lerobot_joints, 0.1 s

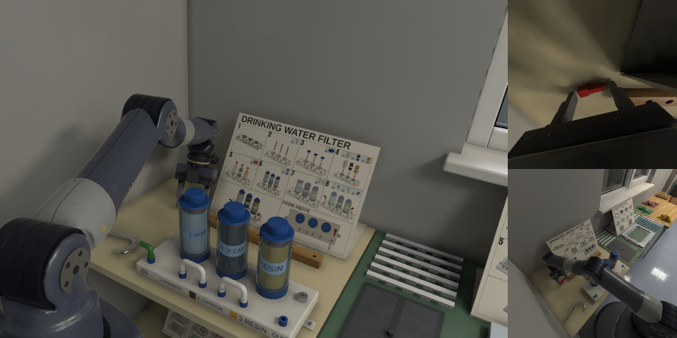R joints -15 79 30 3 90 -4, 625 162 18, -33 -4 -94, 30 -95 -7, 62. Torso joints 465. Base. Camera -217 -490 686, 79 42 -45, 50 -87 6
{"j1.pos": -14.9, "j2.pos": 79.1, "j3.pos": 30.1, "j4.pos": 2.8, "j5.pos": 90.0, "j6.pos": -3.9, "grip.pos": 56, "t1.pos": 465.4, "forward.pos": 0.0, "left.pos": 0.0, "turn_left.pos": 0.0}

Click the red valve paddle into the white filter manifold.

{"j1.pos": -14.9, "j2.pos": 79.3, "j3.pos": 29.7, "j4.pos": 2.8, "j5.pos": 90.3, "j6.pos": -3.9, "grip.pos": 20, "t1.pos": 465.4, "forward.pos": 0.0, "left.pos": 0.1, "turn_left.pos": 0.0}
